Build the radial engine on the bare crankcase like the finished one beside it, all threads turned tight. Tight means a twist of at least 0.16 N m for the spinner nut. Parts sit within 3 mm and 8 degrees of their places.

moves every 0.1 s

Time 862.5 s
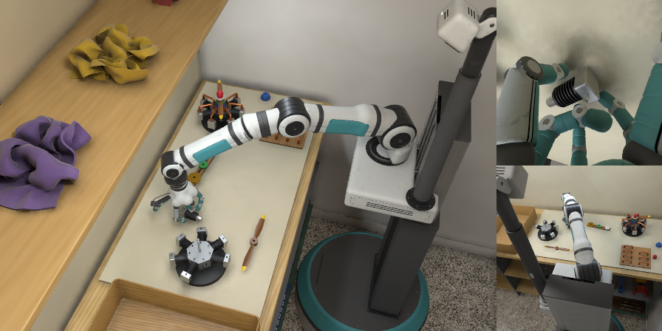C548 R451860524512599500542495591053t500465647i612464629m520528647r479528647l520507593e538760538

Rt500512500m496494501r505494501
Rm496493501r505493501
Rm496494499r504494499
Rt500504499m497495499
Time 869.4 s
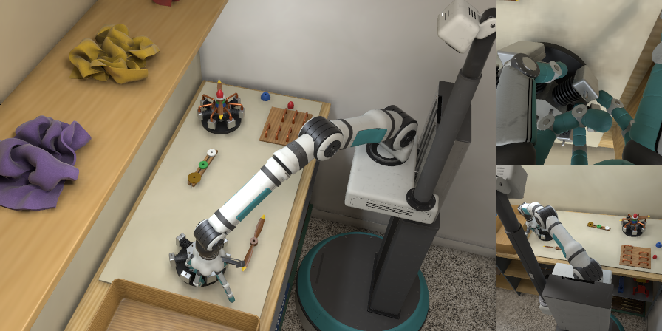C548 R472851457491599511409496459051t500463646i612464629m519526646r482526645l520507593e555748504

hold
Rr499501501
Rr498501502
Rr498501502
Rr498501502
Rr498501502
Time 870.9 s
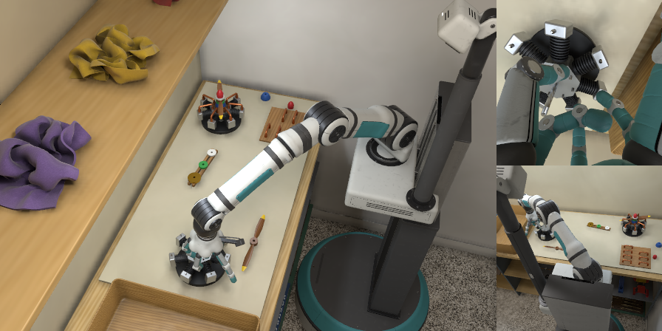C548 R471832464491599510416497446050t500467646i612464629m519526646r480527646l520507593e558736510

R492468556501468495500
R491481561501465495500
R491491562501464496500
R491497562501463496500
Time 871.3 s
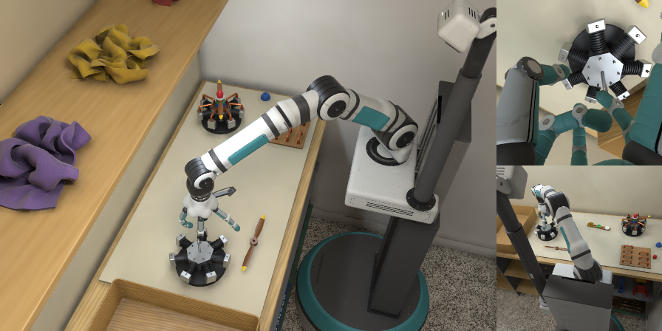C548 R467823486493599507447502415050t500467646i612464629m519526646r481527646l520507593e559726523

R491499562501463496500
R491499562501463496500
R491498562501463497500
R491501562500463497500
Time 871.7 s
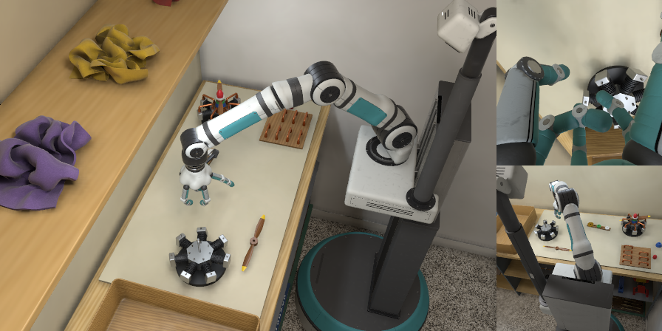C548 R461822516496600505507505400050t500467646i612464629m519526646r481527646l520507593e558724535

R491508562500463497500
R491518563500463498500
R491531562499464498500
R492542560499465498500
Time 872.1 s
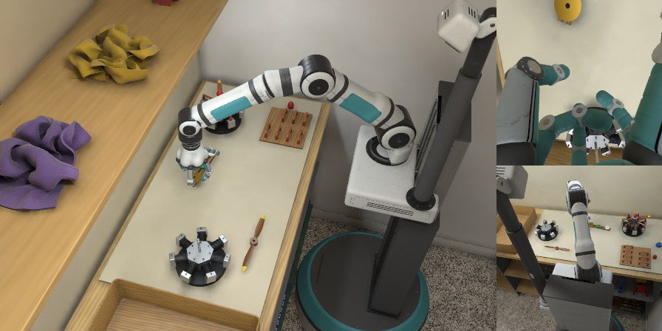C548 R457830543498600501558502419050t500467646i612464629m519526646r481527646l520507593e552729547

R492547557500466499500
R493541549500471500500
R497529534499480500500
R499517519500488500500
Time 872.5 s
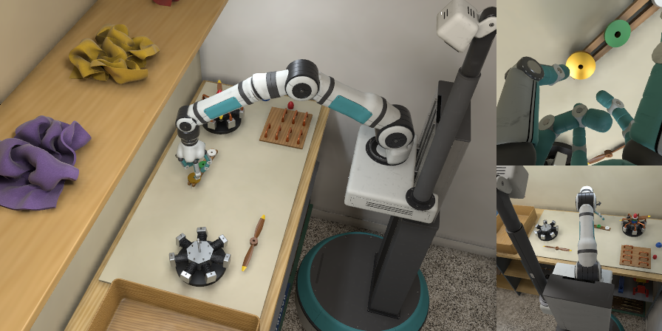C548 R453848563500600500586500449050t500467646i612464629m519526646r481527646l520507593e545740557

R500506508
hold
R501498500500500501500
hold
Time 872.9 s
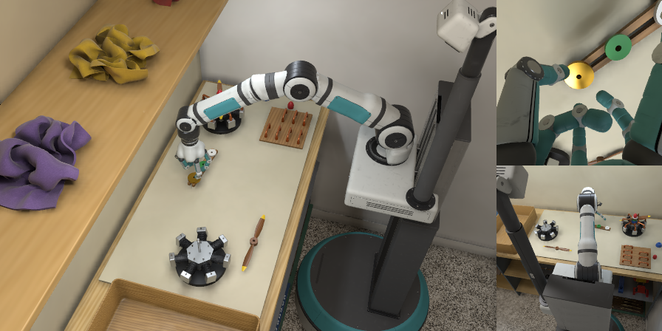C548 R453850565500600500588500453050t500467646i612464629m519526646r481527646l520507593e544741557

hold
Rt500497500i501499500m502503500r498503500l478492539
R501500500t500493500m504506500r496506500l419473559
R501502500l372458530
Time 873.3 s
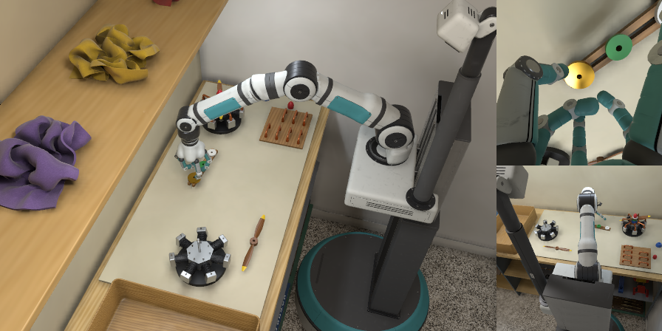C548 R453850565499600500588501453055t500464646i613463628m521529646r479529646l501500630e544741557

R501504501
R501506501
R502508501
R502511500l491497492
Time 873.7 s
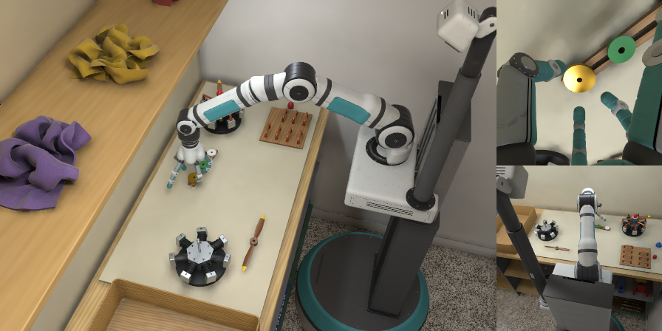C548 R453853565500600500588500453064t500460646i613463629m523532646r477532646l392465633e543743557

R501514500l496499497
R501513501
R501510501
R501506501500500500500l499500499
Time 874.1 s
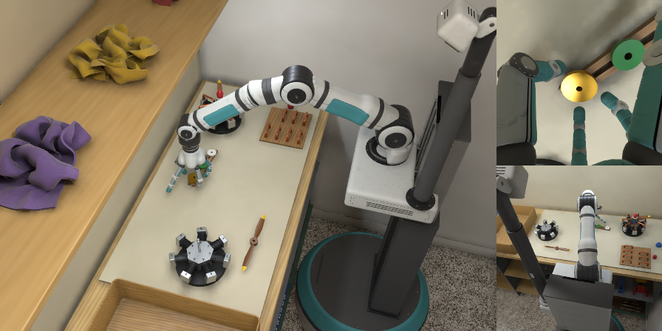C548 R453859565500600500588500453064t500460646i613463629m523532646r477532646l388464630e542746558

R501503500
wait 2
R502499501
hold
R501499501t500501500m499499500r500499500
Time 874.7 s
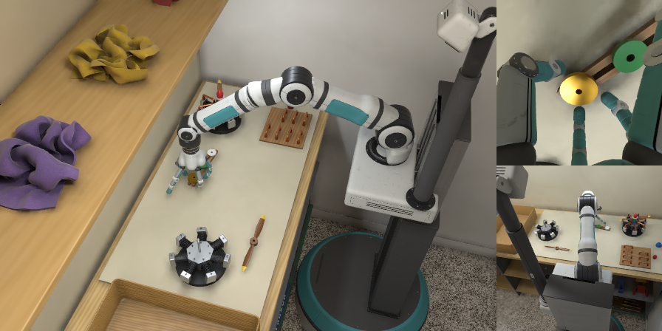C548 R453860565500600500588500453064t500460646i613463629m523532646r477532646l387464629e542747558

Rt500504500m497496500r502497500
hold
Rt500504500m497496500r502497500
Rt500504500m497496500r502497500
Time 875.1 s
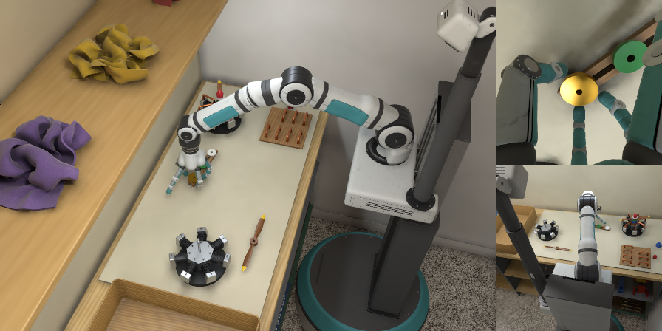C548 R453860565500600500588500453056t500464646i613463629m520529646r478530646l387464629e542747558

Rt500504500m497496500
Rt500504500m497496500r502497500
Rt500504500m497496500r502497500
Rt500504500m497496500
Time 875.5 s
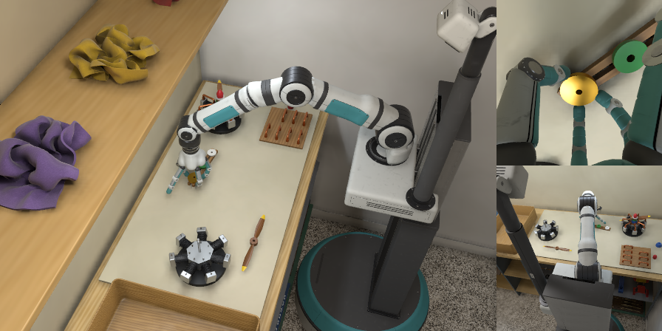C548 R453860565500600500588500453047t500468646i613463629m518525647r481527646l387464629e542747558

Rt500499500m501500500r502497501
Rt500501499m500499499r500501500
Rt500504498i499500501m498497498r502498499l502500502
Rt500509497i496501503m495494497r503496497l504501503
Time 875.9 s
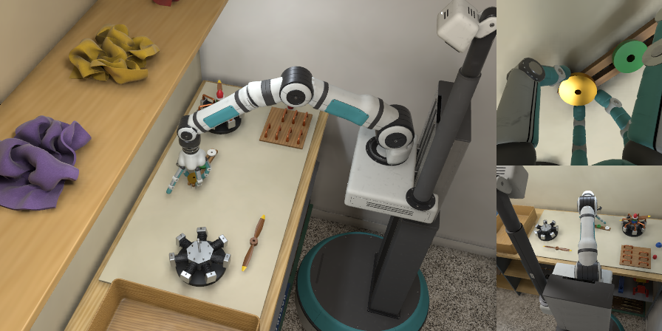C548 R453860565500600500588500453046t500468646i613463629m517524647r481526647l387464629e542747558

Rt500509497i493503506m495493497r504494497l506502505
Ri494502505l506502505
Ri494502505r503494498l506502505
Ri494502505l506502505
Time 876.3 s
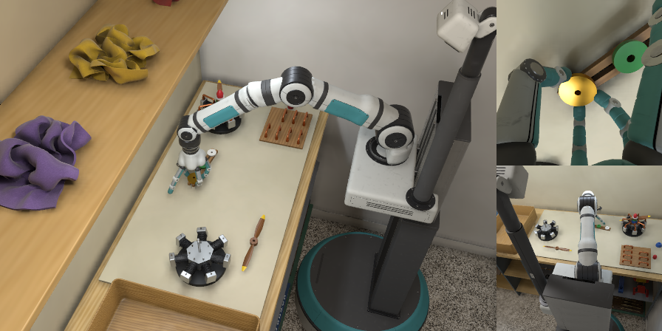C548 R453861565500600500588500453043t500470646i606465635m516523646r482526646l393465634e542747558

Ri494502504l506502504
Ri494502504l506502504
Ri502499498l498499498
Ri502499498
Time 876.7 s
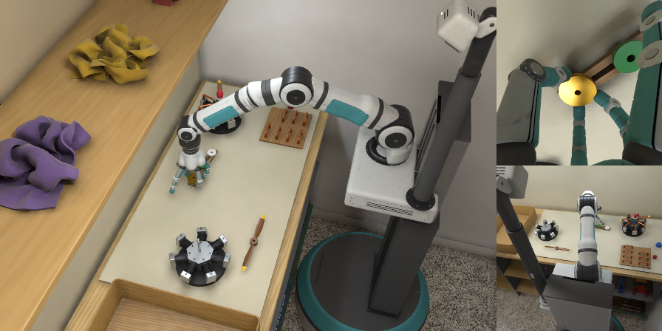C548 R453861565500600500588500453043t500470646i599468640m516523646r482525646l400468639e542747558

hold
Ri502500498l496499497
Ri503499498l496499497
Ri504499497l496499497
Rl496499497
hold
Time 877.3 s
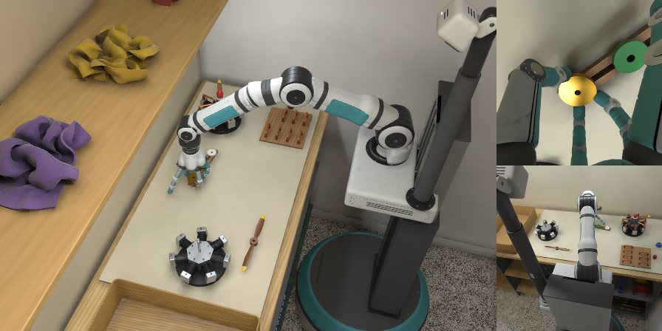C548 R453861565500600500588500453043t500470646i605466635m516523646r482525646l392465632e542747558

hold
hold
R501492501
R501483500
R501469499
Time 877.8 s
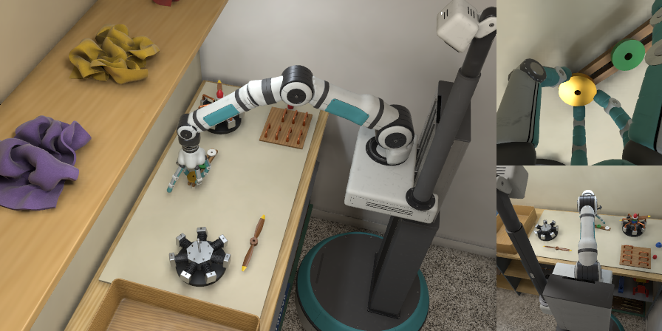C548 R453857565500600500588500453043t500470646i606466635m516523646r482525646l391465632e542745558

R502458496500502500500
R504450485500509500500
R506449471500515500500
R507450455500522500500
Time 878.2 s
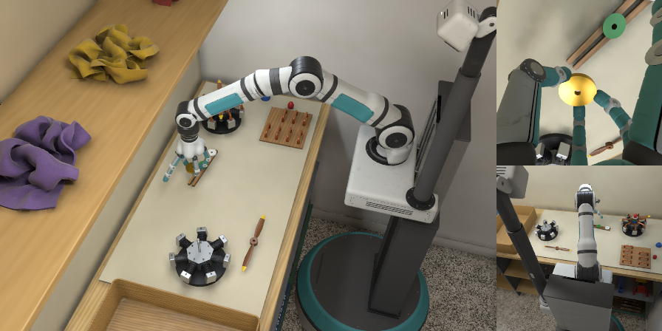C548 R454838558499600500582501443043t500470646i606466635m516523646r482525646l391465632e548734554

R508453444499528499500
R508462439499531499500
R508473439500532500500
R509486438500532500500
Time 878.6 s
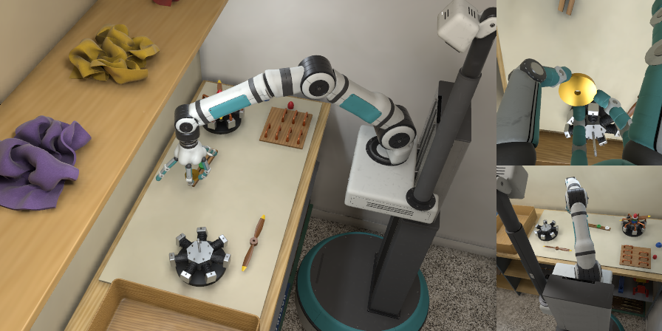C548 R457822533500600501549501413043t500470646i606466635m516523646r482525646l391465632e554727543

R510494438499532500500
R510498438499531500500
R509499438499531500500
R509499438500532500500
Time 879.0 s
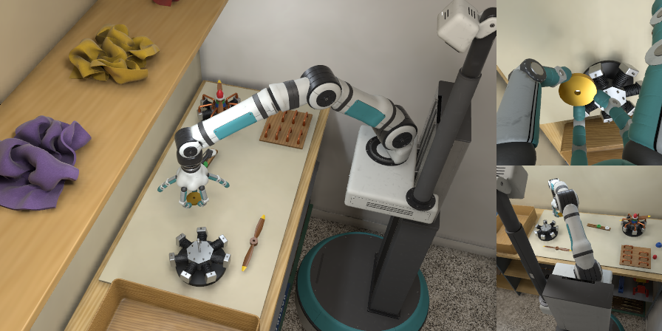C548 R461821505500600500504500400043t500470646i606466635m516523646r482525646l391465632e555728532

R509499439500532500500
R509500443499530500500
R508502450499526500500
R506506464499519500500
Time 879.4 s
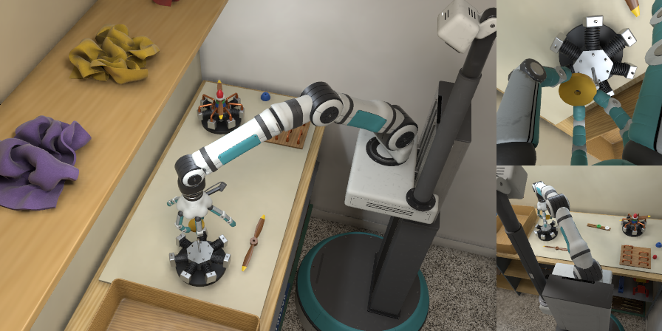C548 R465822480500600501461501408043t500470646i606466635m516523646r482525646l391465632e555733520

R504509478499512500500
R502506491499506500500
R502501498
R502498501
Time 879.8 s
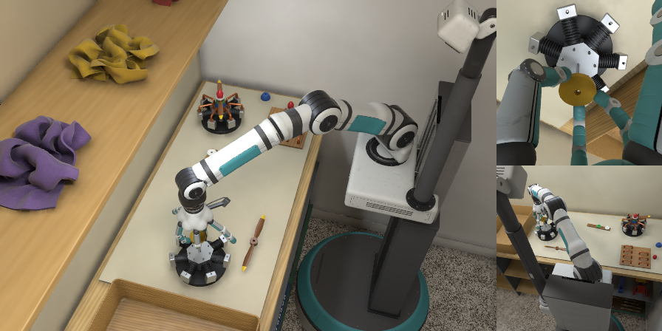C548 R465825474500600500450500413043t500470646i606466635m516523646r482525646l391465632e554736517

hold
hold
R501501501
R502504501501500501500
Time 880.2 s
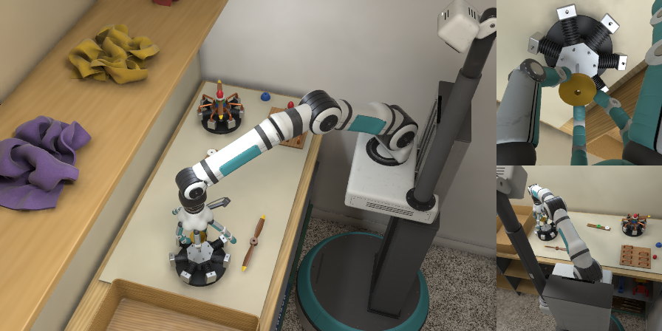C548 R465825474500600500451500413043t500470646i606466635m516523646r482525646l391465632e554736518

R502505501
R502504501
R501504501500500500500
R501503501
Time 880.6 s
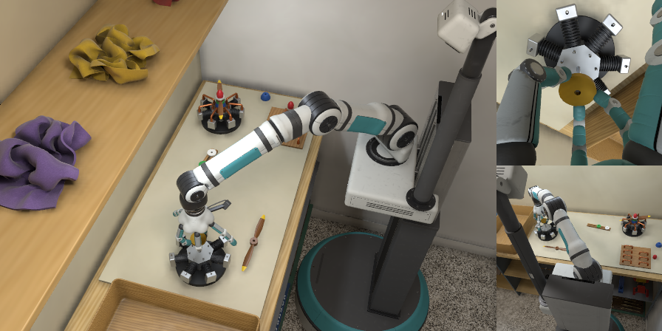C548 R466828474500600501450501413043t500470646i606466635m516523646r482525646l391465632e554737517

R501501501
hold
hold
R502501501
R502504501
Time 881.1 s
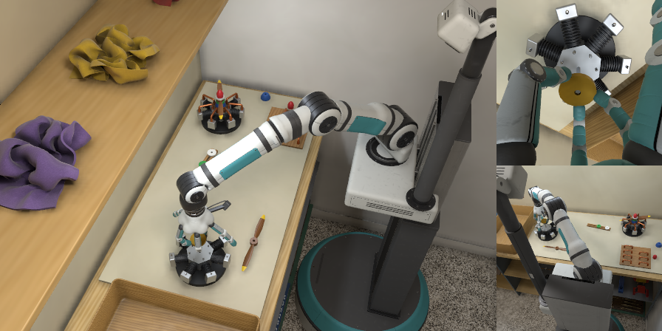C548 R465829474500600501450501413043t500470646i606466635m516523646r482525646l391465632e554737517

R501510500
R501515500
R502517501
R502516501
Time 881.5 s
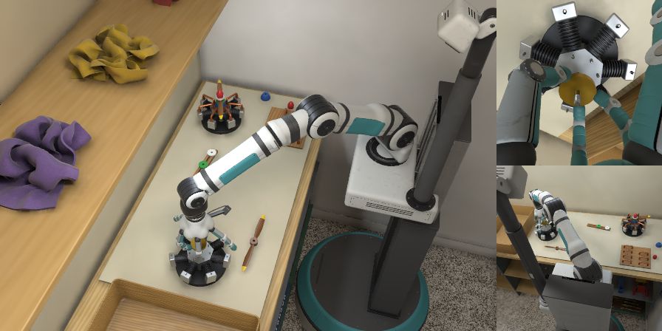C548 R465835474500600501450501413043t500470646i606466635m516523646r482525646l391465632e553740516

R502514501
R501512501
R501509501
R501506501
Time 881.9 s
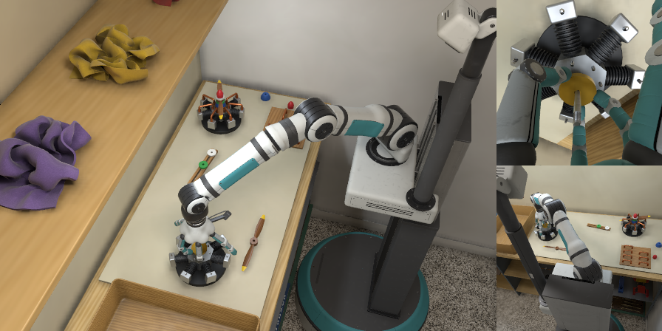C548 R465841474500600501450501413043t500470646i606466635m516523646r482525646l391465632e552742516

R502503501
R502501501
hold
R501499501
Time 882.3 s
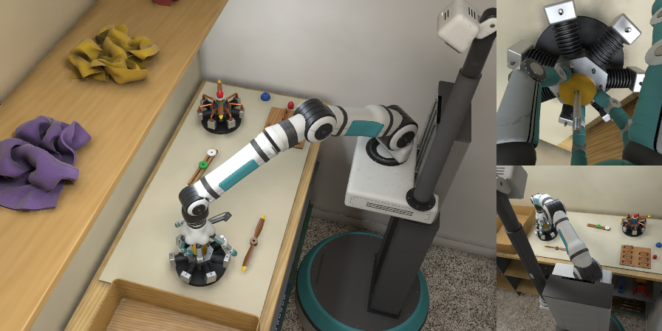C548 R466843474500600501450501413043t500470646i606466635m516523646r482525646l391465632e551743516

hold
hold
Rt500498500i502499498m501502500r498502500l498499498
Rt500497499i503499497
Rt500497499m501502500
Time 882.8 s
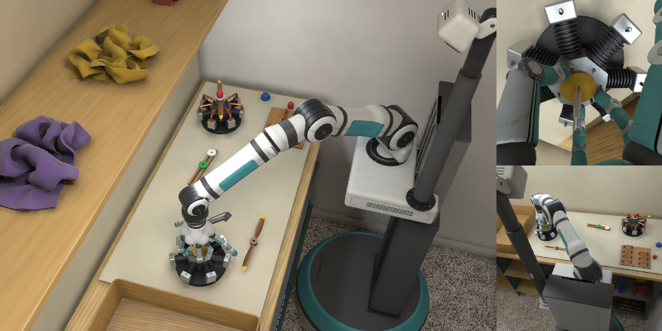C548 R465843474500600501450501413047t500468646i608465633m517524646r480527646l389464630e551743516

Rt500497499i504499497m502502499r499502499l499499499
Rt500494501i504499497r498503500
Rm502502500r498504501
Rt500496501m503503501r498503501l499500499
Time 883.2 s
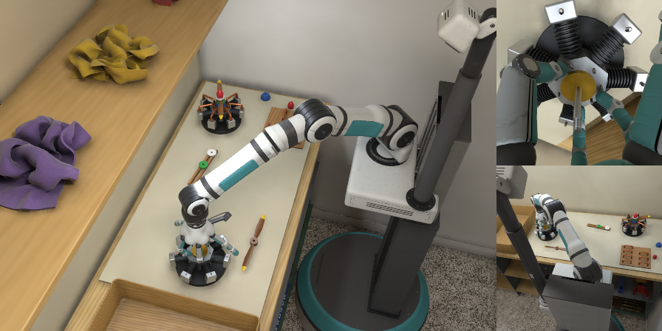C548 R465843474500600501450501413055t500462646i611464630m519526645r478530646l388463629e551743516

Rm503504501
hold
Rm503503500
Rl501500500
Rm501502500
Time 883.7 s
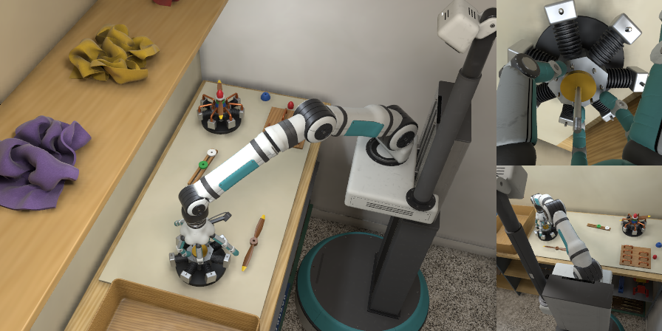C548 R465843474500600501450501413060t500461646i612464630m523530646r478531646l389464629e551743516

Rt500501500i501499499m499499500r501499500l499500500
R502492501t500504500m497496500r503496500
R502484501t500508500m495493500r505493500
R501470501t500510500m494491500r506491500
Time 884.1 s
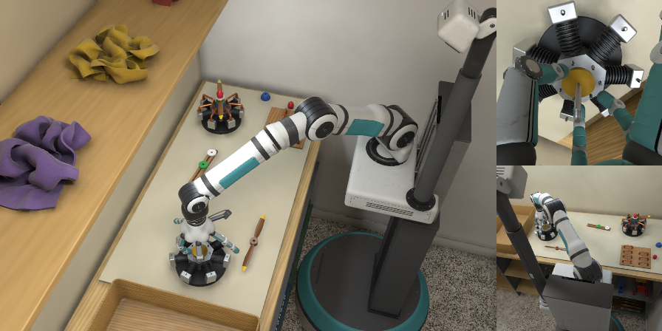C548 R466839474500600501450501413050t500467646i612463629m519526646r481526647l387463629e552741516

R501460502500501500500t500511500m493491500r507491500
R504460509500505500500t500503499i500500501m498498499r502497499l501500501
R508467519500511500500t500512495i498501502m493491496r507490495l504501504
R513479533499521500500t500501500i500501500m499499500r501498500l501500500
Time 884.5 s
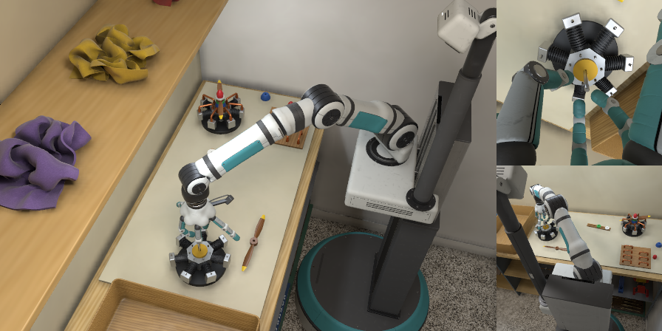C548 R467825478500600501443500418033t500475645i612463629m514520645r486520645l388464630e556733520

R518490546498530500500t500501502m499498502
R521496554498536499500t500500501i501500500m499499500r501499500l499500499
R522498558499539499500t500514493i498500502m492489494r508489494l501500500
R522499559499539499500t500501500i500499500m499499500r501500500l496499496
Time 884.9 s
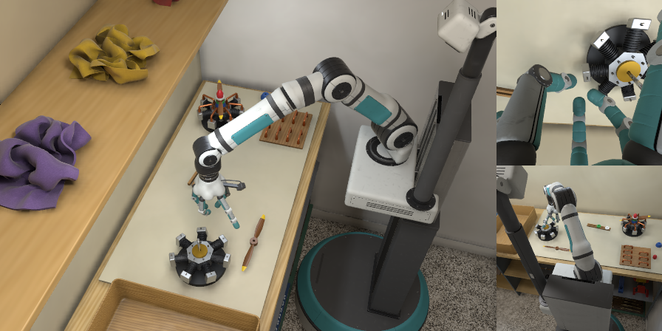C548 R476822503500600498407499463016t500484642i612464630m509513643r491513643l392465634e564719531

R523499559499539498500t500505498i497501503m497496498r503497498l498499498
R523499559499539498500t500492505i501500499m505506504r495506504l493498494
R522499559499539498500i501500499
R522498559499539498500l496499496
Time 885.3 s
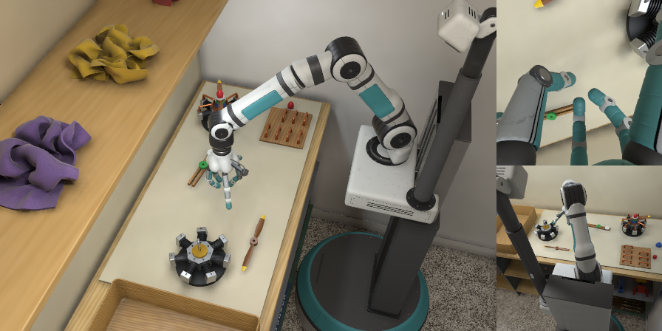C548 R485822529501600495402501521027t500478647i612464630m513517646r487517646l388464630e572710543

R522499559499539497500l498499498
R523499558500539497500r500501500l498499498
R523499558500539497500
R523498558500539497500l499500499
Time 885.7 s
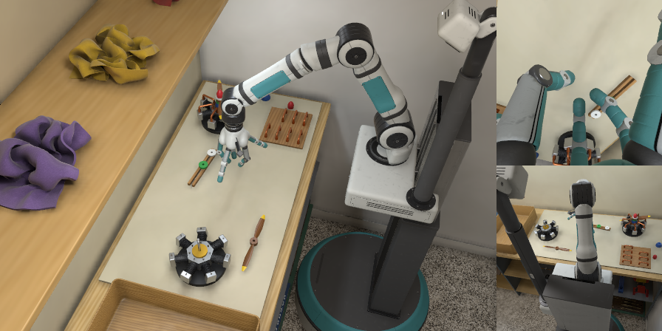C548 R494822554501600493431506572030t500477647i612463629m514518647r487518646l387463629e579706552

R522499559500539497500
R522499559500539496500
R522499559499539496500
R522499559500539496500
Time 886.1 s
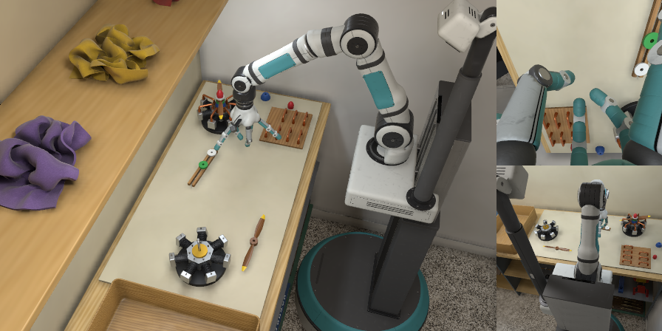C548 R503822580502600491484510598030t500477647i612463629m514518647r487518646l388464629e583704561

R523499559500539496500
R523499558500539496500
R522499559500539496500
R522499559500538495500
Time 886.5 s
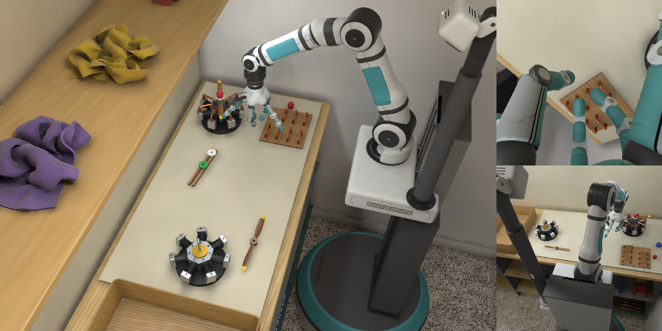C548 R511822602502599489536510593030t500477647i612463629m514518647r487518646l387464629e586704570

R522501559501538495500
R522508558501539494500
R522516558500539494500
R522529559500539495500
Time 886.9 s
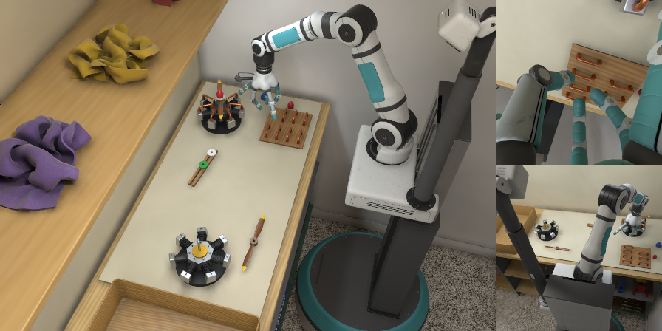C548 R521827631503599486586504551030t500477647i612463629m514518647r487518646l387464629e584709582

R522540558501538495500
R521544554501535494500
R518542547501531495500
R513532534501523497500
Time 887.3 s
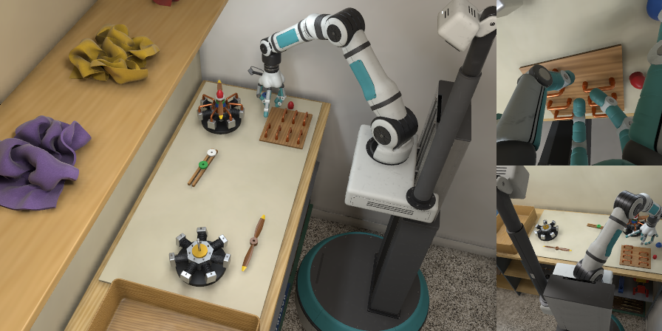C548 R528843652504599484600497507030t500477647i612463629m514518647r487518646l387464629e580722599

R508520520501514498500
R504508508501506499500
hold
R500499499501500500500
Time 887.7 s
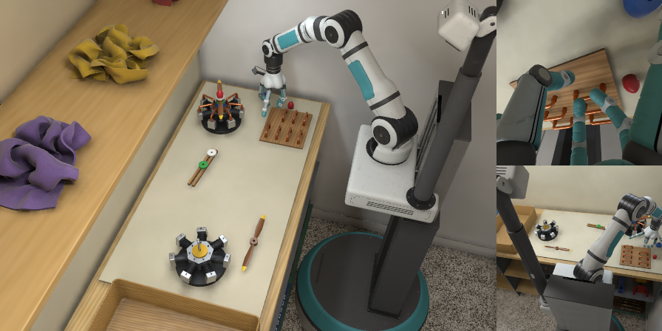C548 R530849657504599484600495494030t500477647i612463629m514518647r487518646l387464629e580726604

hold
hold
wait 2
R501499498
R500499497
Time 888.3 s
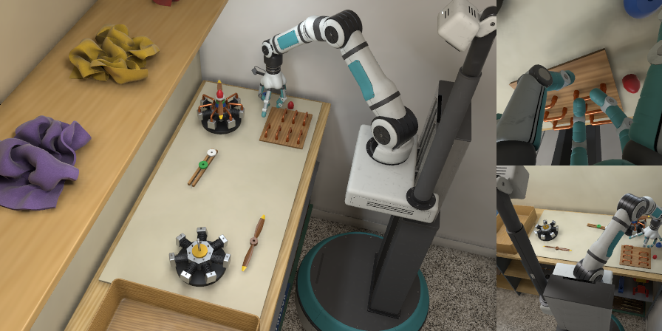C548 R530849657504599485600495494030t500477647i612463629m514518647r487518646l387464629e579726603

hold
hold
hold
R501510499
R501520499
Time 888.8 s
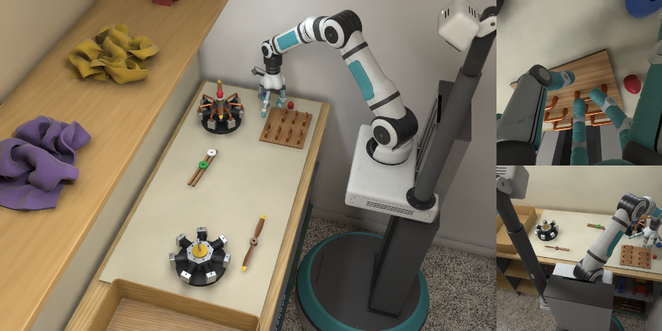C548 R530851657504599485600495494030t500477647i613463629m514518647r487518646l387464629e579726604

R501520500
R501514500
R502509499
R501504499
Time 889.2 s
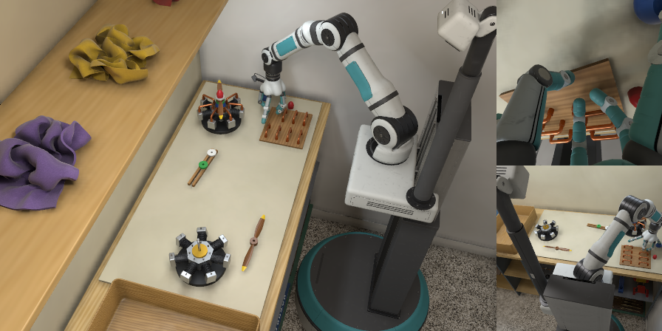C548 R530858657504599485600495494030t500477647i613463629m514518647r487518646l387464629e577730606

R501502499
R500502499
R498501497
R496501495
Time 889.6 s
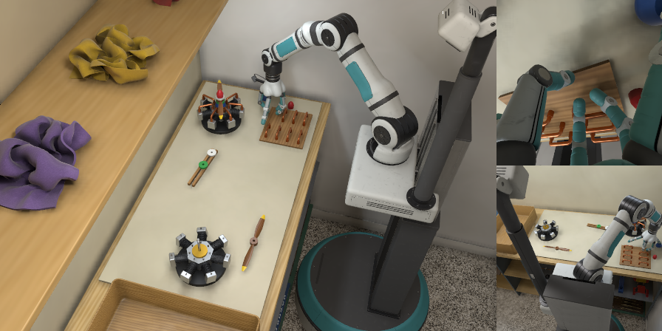C548 R530858657504599486600495494030t500477647i614464628m514518647r487518646l387464629e577730606

R492501491
R489500488i497500503
R488500486
R488500486i495500504
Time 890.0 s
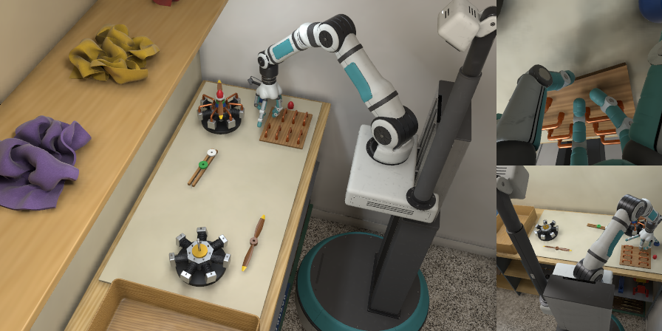C548 R525859652504599486600495494030t500477647i616463626m514518647r487518646l387464629e575730604

R490499489i494500505
R494499492i494500505
R497500496
Ri495500505
